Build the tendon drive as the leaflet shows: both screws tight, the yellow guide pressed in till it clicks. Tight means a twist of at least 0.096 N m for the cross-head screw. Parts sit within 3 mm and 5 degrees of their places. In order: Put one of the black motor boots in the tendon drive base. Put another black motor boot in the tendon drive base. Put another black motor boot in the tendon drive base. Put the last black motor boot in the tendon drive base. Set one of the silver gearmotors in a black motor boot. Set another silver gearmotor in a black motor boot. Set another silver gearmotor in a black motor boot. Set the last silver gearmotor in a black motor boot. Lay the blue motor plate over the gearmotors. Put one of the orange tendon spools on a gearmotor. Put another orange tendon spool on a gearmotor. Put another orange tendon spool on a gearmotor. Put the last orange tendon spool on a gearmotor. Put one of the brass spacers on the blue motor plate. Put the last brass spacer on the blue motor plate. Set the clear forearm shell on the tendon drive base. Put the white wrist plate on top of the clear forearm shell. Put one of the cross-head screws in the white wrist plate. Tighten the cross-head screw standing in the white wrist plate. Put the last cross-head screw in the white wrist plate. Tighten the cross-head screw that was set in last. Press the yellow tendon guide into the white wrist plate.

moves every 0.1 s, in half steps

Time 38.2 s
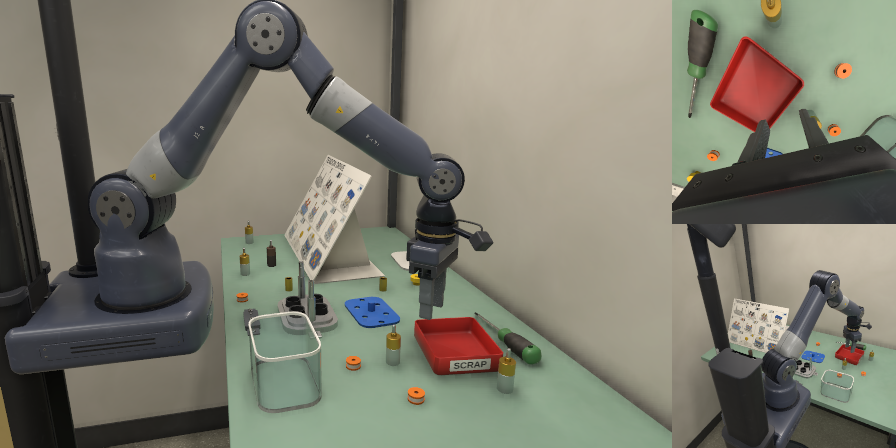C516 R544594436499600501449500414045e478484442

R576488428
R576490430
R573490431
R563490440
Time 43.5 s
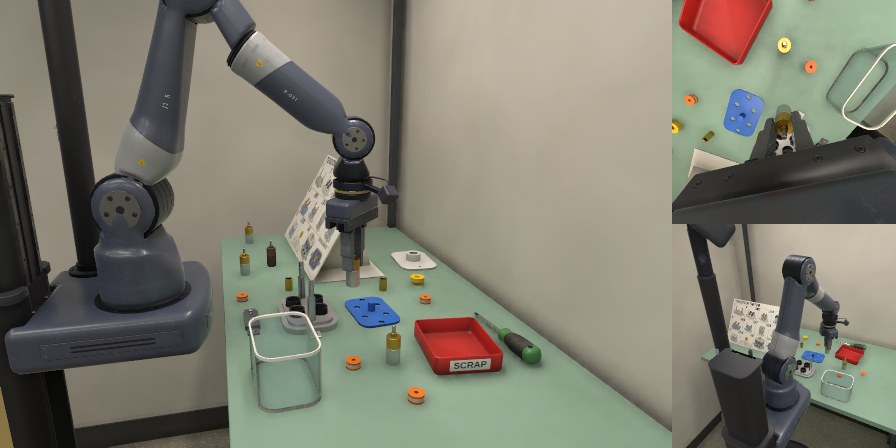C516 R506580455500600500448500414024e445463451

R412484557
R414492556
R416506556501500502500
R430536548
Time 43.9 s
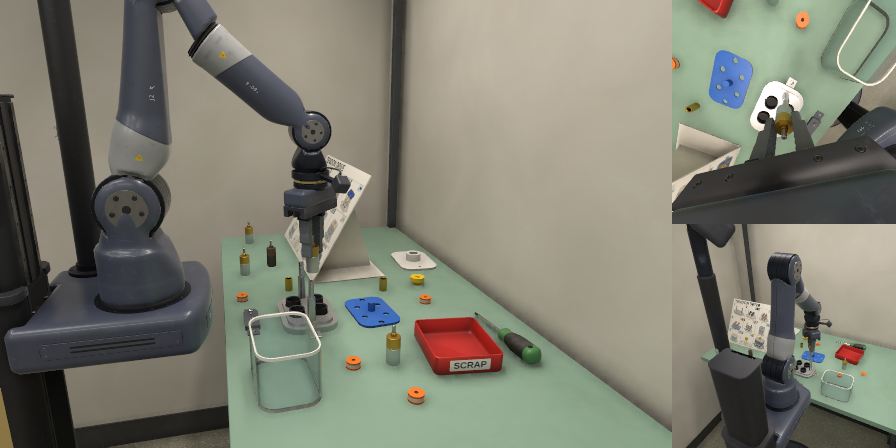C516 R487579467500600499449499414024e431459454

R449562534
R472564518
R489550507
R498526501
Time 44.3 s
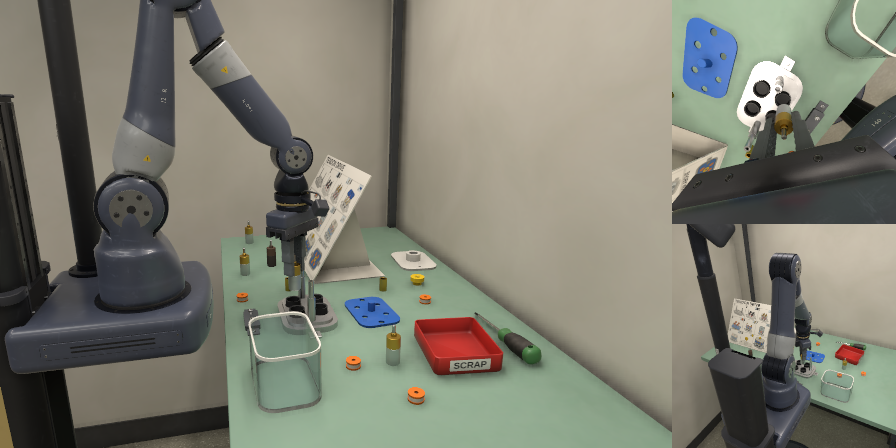C516 R480591472499600500449499414024e438461458

hold
hold
hold
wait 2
R502500499
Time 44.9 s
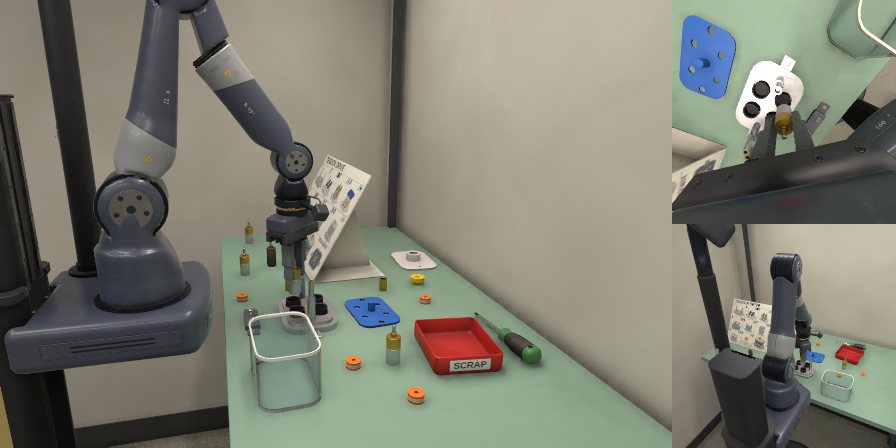C516 R480592472499600500449499414024e439461458

hold
hold
hold
R501522498
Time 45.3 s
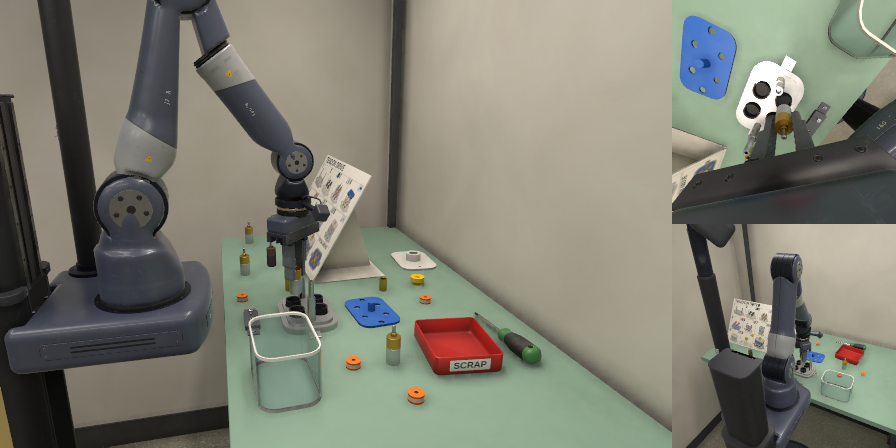C516 R480593472500600500449500414024e440461458

R503542497
R503542497
R501532498
R499524498
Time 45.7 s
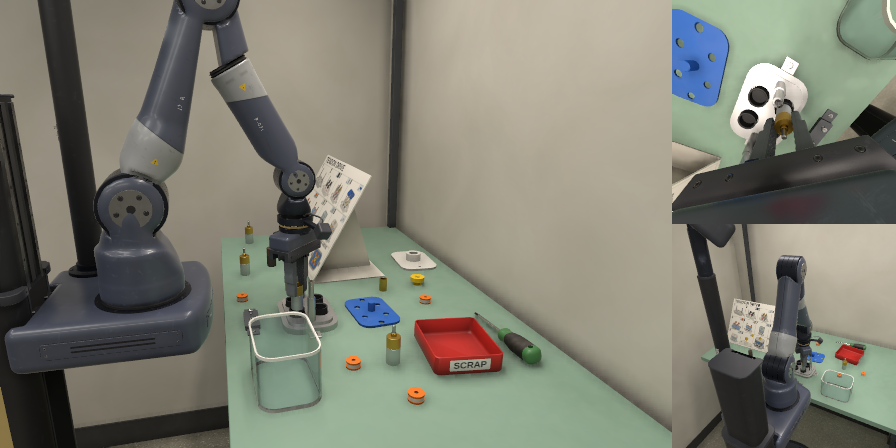C516 R481601472499600500449499414024e449465461

R498520499
R498518499
R500516500
R500510500
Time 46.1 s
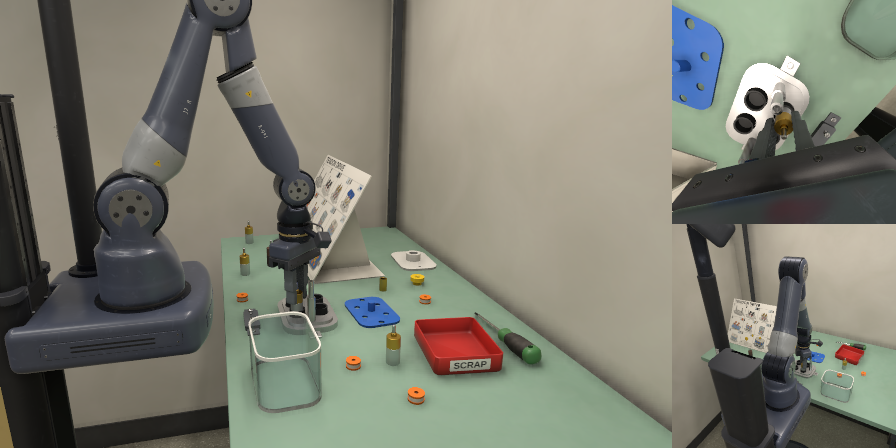C516 R481605472499600500449499414024e453467462

hold
hold
R500504500500500500510
R500504500500500500507
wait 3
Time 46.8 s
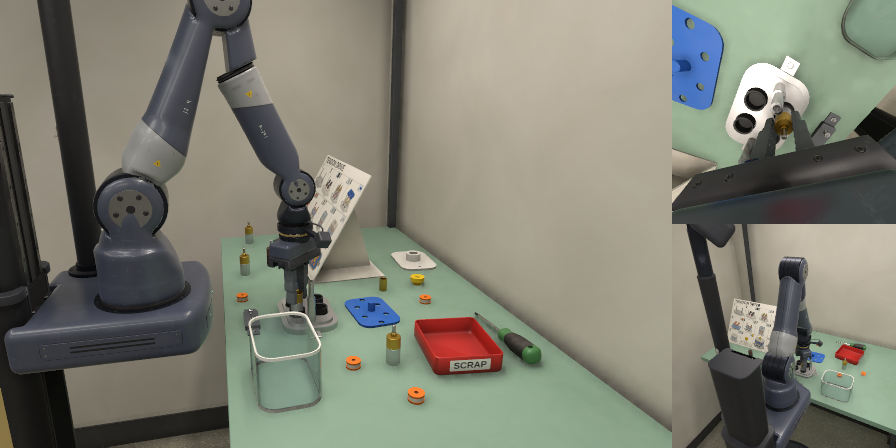C516 R481605472499600500449499414025e454467462

hold
hold
hold
R499482498
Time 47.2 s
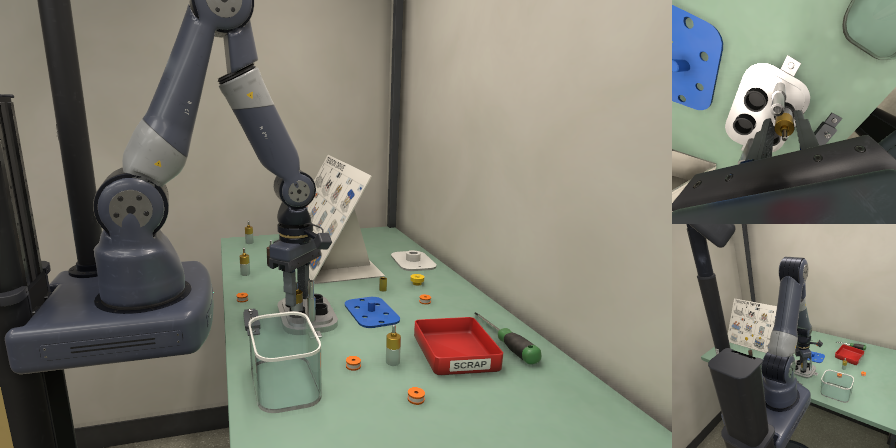C516 R481605472499600500449499414031e454467463

R499454498
R496428507502498499500
R491416521502494499500
R481432546500490500500
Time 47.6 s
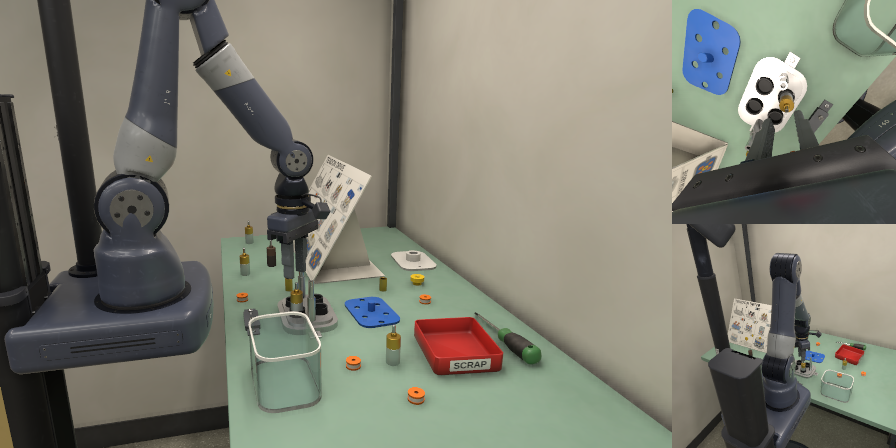C516 R480590475500600500451500413031e439461458

R471468578499488502500
R465492601501488502514
R461502608500488500500
R460504606502490499500
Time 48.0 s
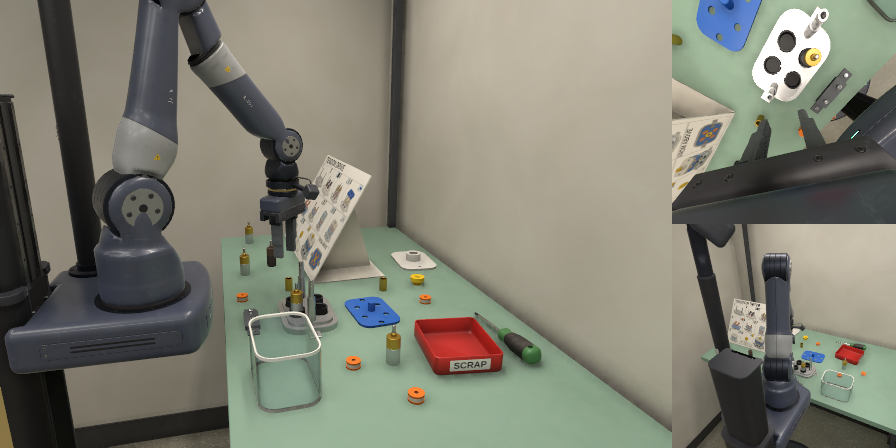C516 R472588496500600499459499409045e434460464

R461504608502490501500
R460504606502488501500
R461504608502488501500
R461504608502490501500
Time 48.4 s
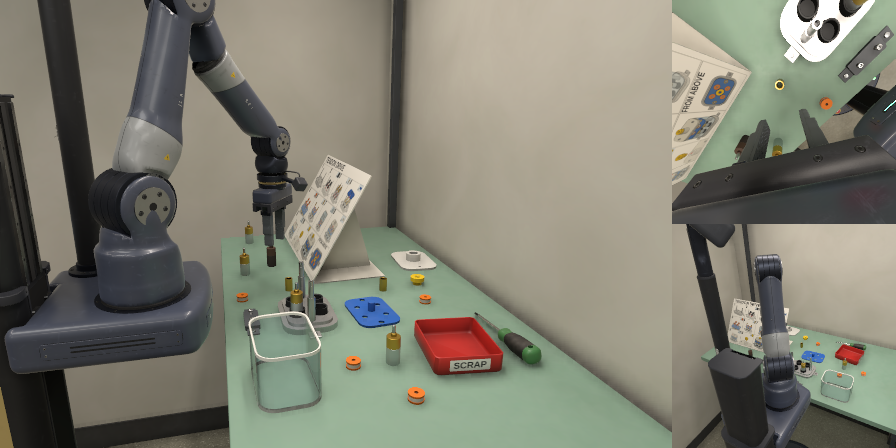C516 R464588519500600500467499406045e434463475

R462504605500490500500
R461504608500488500500
R460504606502488501500
R460504606502488501500
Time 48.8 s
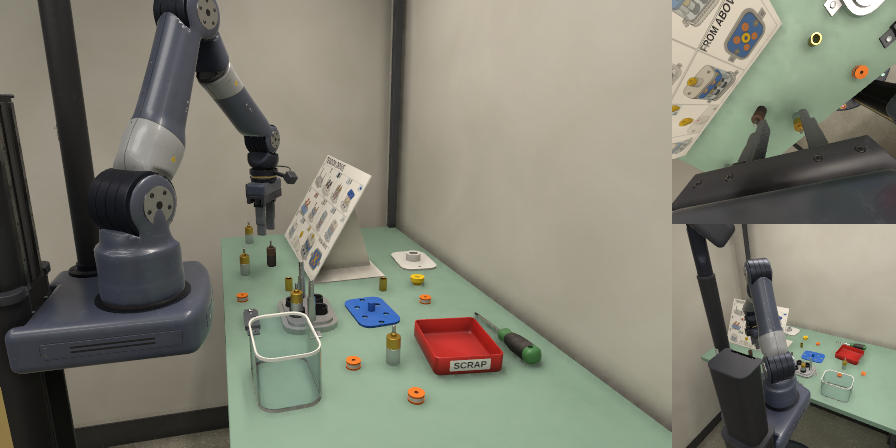C516 R456589542500600499475499403045e433468488

R462504605502490501500
R462504605502490499500
R461502603502488499500
R461502603500488500500
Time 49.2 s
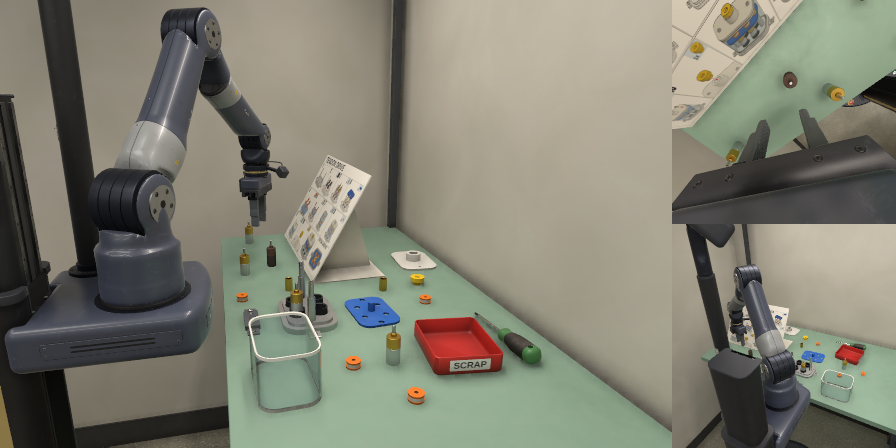C516 R448590565500600499483499401045e430475502

R461502603501490502500
R461502603502490501500
R463502601502488499500
R463502603502488499500
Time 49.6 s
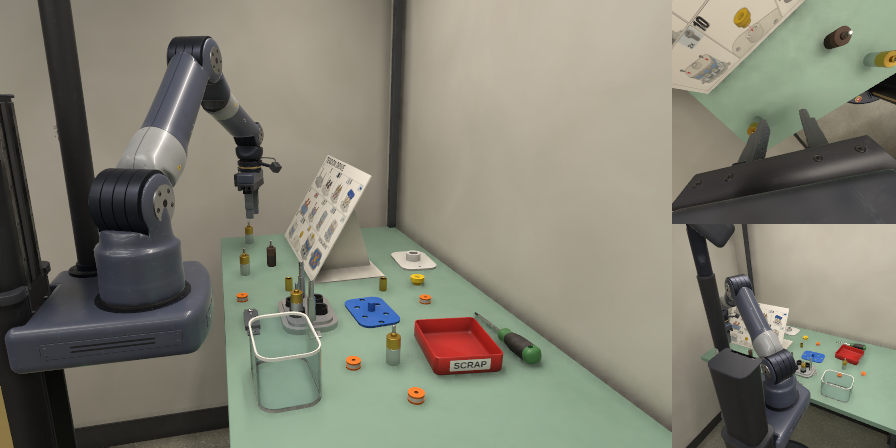C516 R439590588500600499491499400045e427486515

R463502601502490499500
R466502588502490499500
R476502564502492499500
R488500539
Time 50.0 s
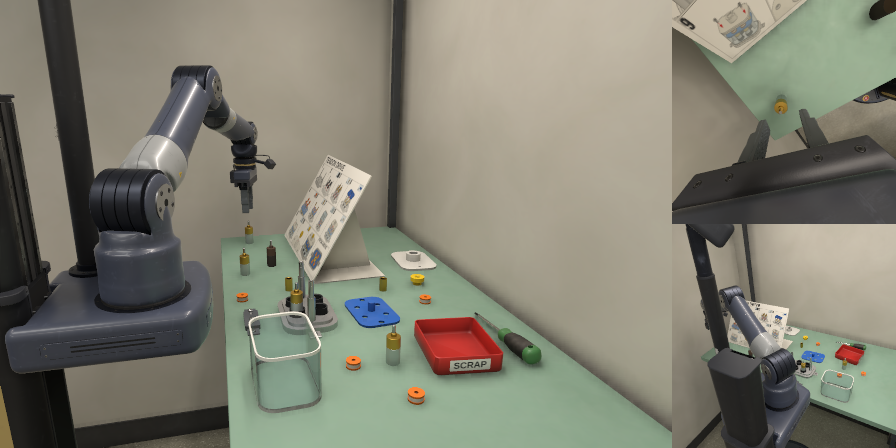C516 R433591605501600500497500400045e424500526

hold
R498498501
hold
hold
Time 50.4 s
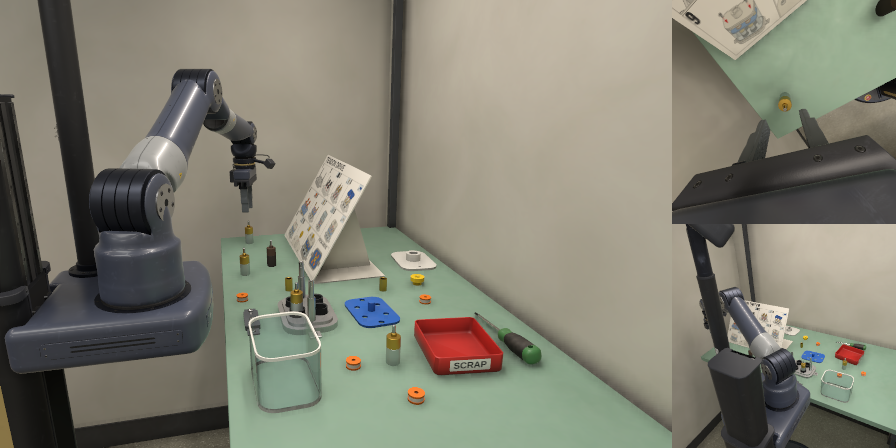C516 R433591607501600500497500400045e423502528

R501520498498500501500
R501542496
R500548494
R500540494
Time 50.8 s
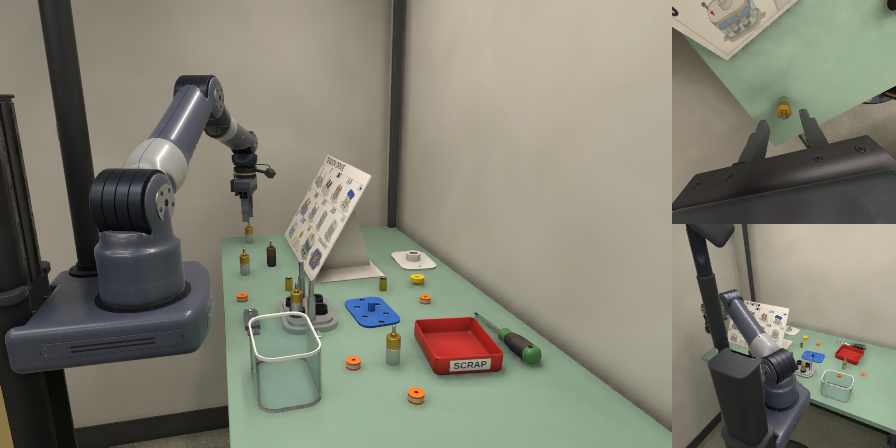C516 R433599606500600499497499400045e424505529

R501538496
R499540498
R499536498
R500528500
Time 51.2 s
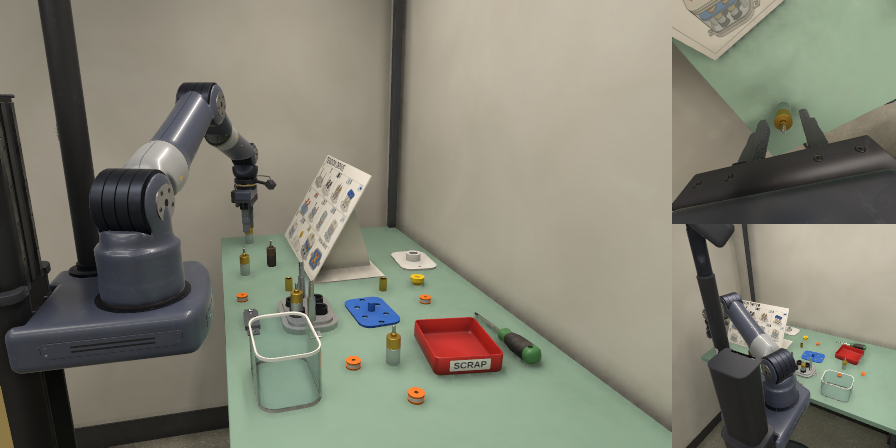C516 R433608606500600499497499400045e424509531

R499516498
hold
hold
R500496500500500500460
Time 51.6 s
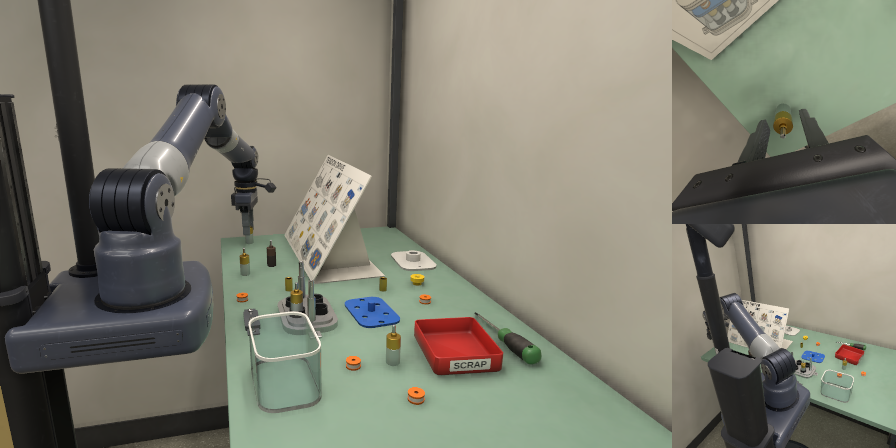C516 R433609606500600499497499400044e424510532

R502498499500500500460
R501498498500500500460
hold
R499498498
